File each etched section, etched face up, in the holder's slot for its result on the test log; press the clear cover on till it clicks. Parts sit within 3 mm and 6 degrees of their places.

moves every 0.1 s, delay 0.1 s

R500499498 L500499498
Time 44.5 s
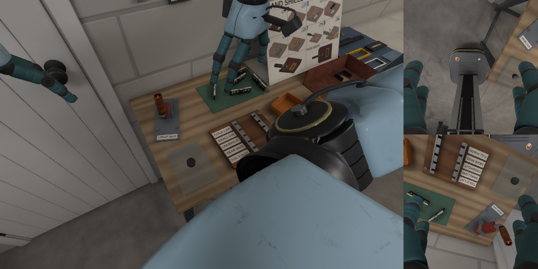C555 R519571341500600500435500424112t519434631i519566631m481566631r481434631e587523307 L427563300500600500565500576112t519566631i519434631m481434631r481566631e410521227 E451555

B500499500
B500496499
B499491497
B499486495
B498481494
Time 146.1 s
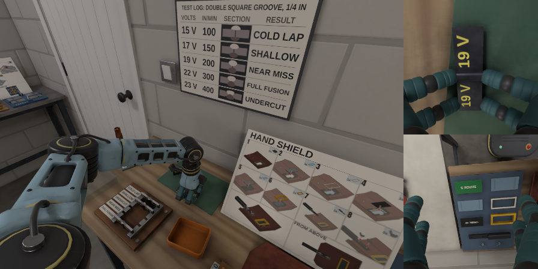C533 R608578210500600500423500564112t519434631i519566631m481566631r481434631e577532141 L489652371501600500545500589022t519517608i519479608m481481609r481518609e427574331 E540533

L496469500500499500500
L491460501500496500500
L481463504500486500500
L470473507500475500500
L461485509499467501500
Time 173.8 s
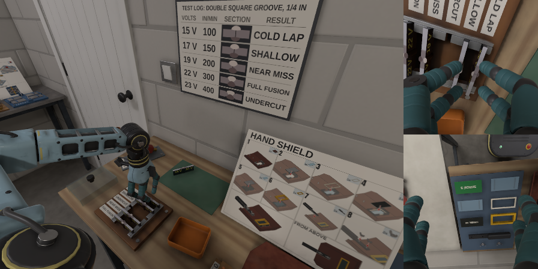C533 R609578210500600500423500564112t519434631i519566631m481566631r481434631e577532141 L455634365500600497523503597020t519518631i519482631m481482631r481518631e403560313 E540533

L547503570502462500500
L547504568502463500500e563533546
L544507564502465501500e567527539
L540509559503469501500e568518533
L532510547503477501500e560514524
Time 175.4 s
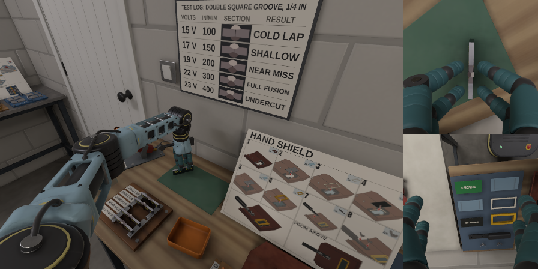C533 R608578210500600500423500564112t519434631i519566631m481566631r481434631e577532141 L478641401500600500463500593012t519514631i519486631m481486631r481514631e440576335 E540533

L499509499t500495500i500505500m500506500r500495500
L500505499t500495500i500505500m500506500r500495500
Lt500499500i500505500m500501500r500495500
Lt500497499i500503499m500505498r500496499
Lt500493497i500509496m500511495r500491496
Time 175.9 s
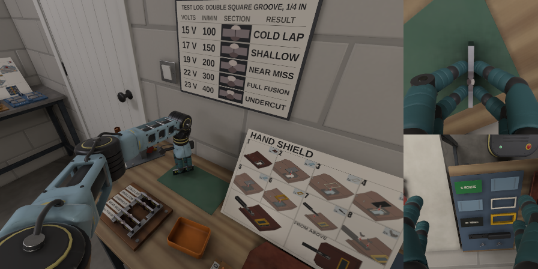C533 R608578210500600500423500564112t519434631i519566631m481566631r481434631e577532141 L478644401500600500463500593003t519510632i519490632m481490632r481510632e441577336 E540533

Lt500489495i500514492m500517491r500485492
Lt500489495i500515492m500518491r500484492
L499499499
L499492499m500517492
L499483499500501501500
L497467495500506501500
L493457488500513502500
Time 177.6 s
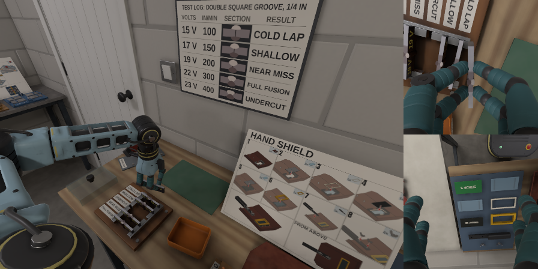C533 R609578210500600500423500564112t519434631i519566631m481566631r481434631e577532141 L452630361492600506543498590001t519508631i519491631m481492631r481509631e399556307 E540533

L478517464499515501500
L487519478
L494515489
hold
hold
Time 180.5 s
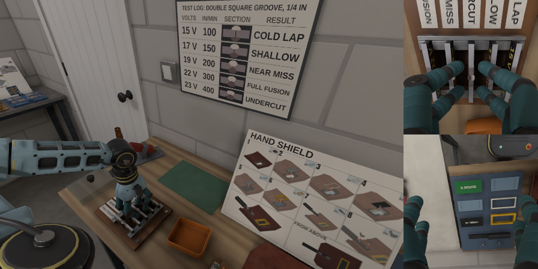C533 R609578210500600500423500564112t519434631i519566631m481566631r481434631e577532141 L445637349501600499558500581030t519523631i519477631m481478632r481522632e395552299 E540533

L449473531m500496499e494497485
L437488539e497500493
L429500543e501504504
L426505545500501501500e503508510
L425507545
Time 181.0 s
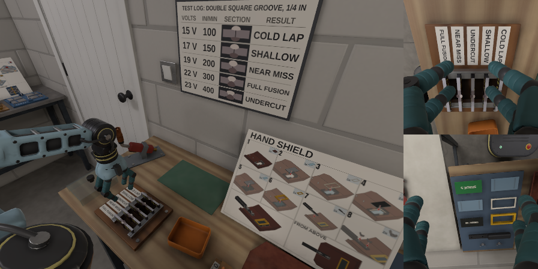C533 R609578210500600500423500564112t519434631i519566631m481566631r481434631e577532141 L424629363502600499559500581041t519529631i519472631m481471631r481528631e394552297 E540533

L425507545501501502500
L429507543
L435506539502500502500
L447505531
L460504523
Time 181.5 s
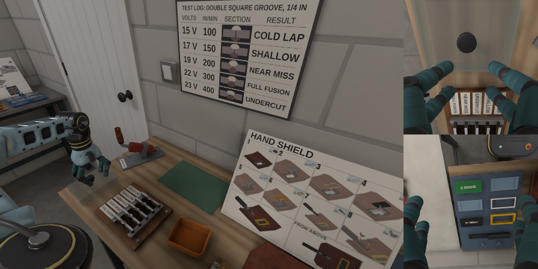C533 R609578210500600500423500564112t519434631i519566631m481566631r481434631e577532141 L396632379502600499559500580041t519529631i519472631m481471631r481528631e399558307 E540533

L476502514
L488501507
hold
hold
hold
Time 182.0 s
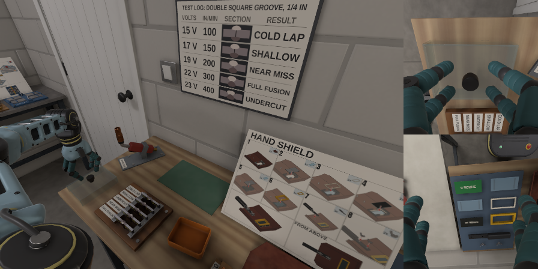C533 R609578210500600500423500564112t519434631i519566631m481566631r481434631e577532141 L388633384501600500559500580041t519529631i519472631m481471631r481528631e401560311 E540533

hold
L499507499t500489500i500511500m500511500r500489500
L499514499t500497499i500505499m500504499r500494498
L499518499t500497500i500504500m500503500r500496500
L500517499t500495500i500505500m500504500r500495500
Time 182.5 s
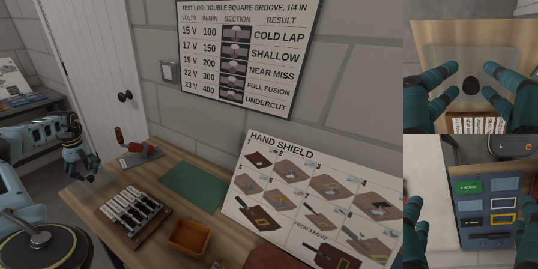C533 R609578210500600500423500564112t519434631i519566631m481566631r481434631e577532141 L388636384500600500559500580030t519524631i519477631m481477631r481522631e402561312 E540533

L500512500t500496500i500504500
L500508499t500495500i500505500
L500504499t500499500i500501500m500501500
Lt500496499i500507498m500506498r500492497
Lt500493498i500512496m500513496r500486495
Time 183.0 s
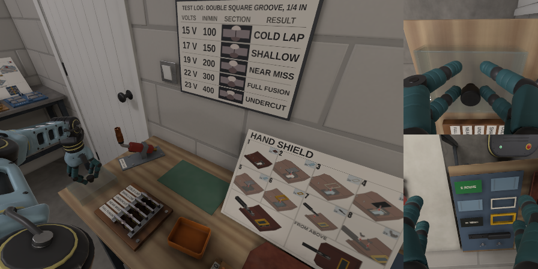C533 R609578210500600500423500564112t519434631i519566631m481566631r481434631e577532141 L388640384500600500559500581019t519518631i519483631m481480631r481519631e403562313 E540533

Lt500491496i500514494m500515494r500483493
Li500510496
Lt500505502i500491503m500502500r500499500
Lm500502501r500500501
Lr500499501
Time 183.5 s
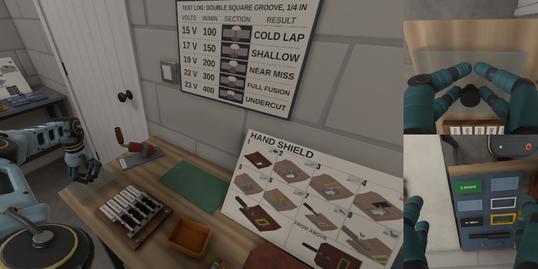C533 R609578210500600500423500564112t519434631i519566631m481566631r481434631e577532141 L388640384500600500559500580011t519515630i519487629m481481631r481519631e403562313 E540533

Li500495502
L501499499m500503500
L501493499
L503484498m500504499r500497499
L509470494r500496499
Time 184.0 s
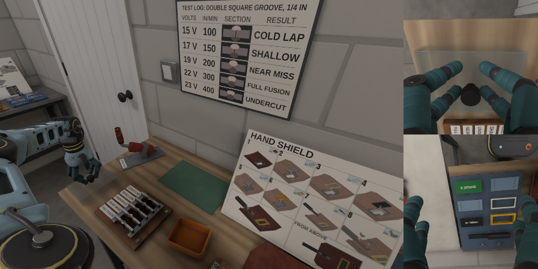C533 R609578210500600500423500564112t519434631i519566631m481566631r481434631e577532141 L388638384500600500559500580019t519517631i519482631m481481632r481520632e402561312 E540533

L519460488m500505499r500495499
L533460478e482483470
L546466470m500505499r500495498e482484468
L556477464r500494498e484486468
L561488461m500506498e488487473
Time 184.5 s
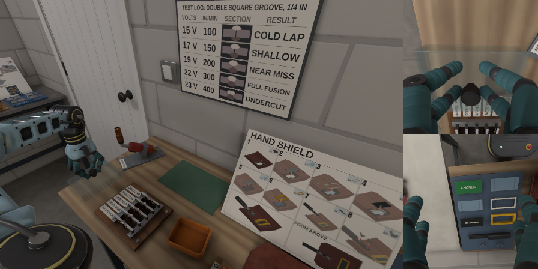C533 R609578210500600500423500564112t519434631i519566631m481566631r481434631e577532141 L401625377499600501559500580019t519517631i519482631m481481632r481519632e396555302 E540533

L564495459499499500500r500494498e491488477
L565498459499499499500e494493484
L565499459r500493497
L563500460499499499500m500507497
L558503463499499499500
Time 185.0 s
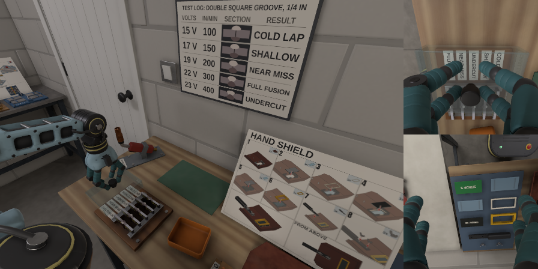C533 R609578210500600500423500564112t519434631i519566631m481566631r481434631e577532141 L426624362499600501559500581019t519517631i519482631m481481632r481519631e393551295 E540533

L551505468r500493498
L539509475m500508497r500492498
L528511482
L516509489
hold
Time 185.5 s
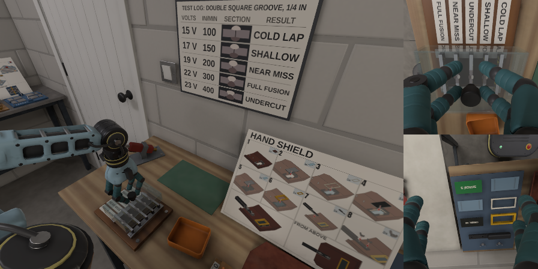C533 R609578210500600500423500564112t519434631i519566631m481566631r481434631e577532141 L441628352499600501558500581019t519517631i519482631m481482631r481519631e394551296 E540533

Lr500491497
L501500499
Lm500508497r500490497
hold
L499501500m500509497
L499504500500499499500m500509498r500490497
L499509500499499499500m500510498
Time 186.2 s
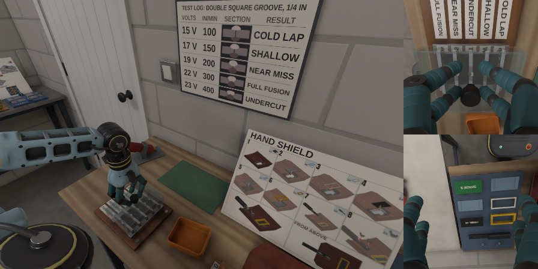C533 R609578210500600500423500564112t519434631i519566631m481566631r481434631e577532141 L441628352500600500558500581019t519517631i519482631m481481631r481518631e394551297 E540533

L499512500
L499514500r500490497
L499513499
L500512499m500511496r500489497
L500511499
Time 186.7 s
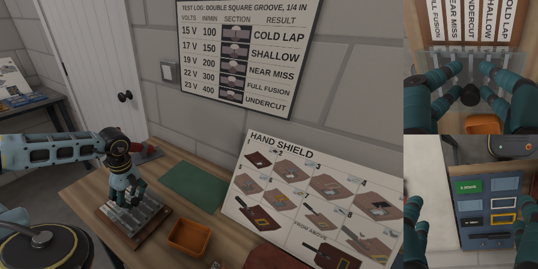C533 R609578210500600500423500564112t519434631i519566631m481566631r481434631e577532141 L441633352500600499557500582019t519517631i519482631m481481632r481518631e395552298 E540533

L500508499
L500505499m500511496
Lr500488496
hold
Lm500511496
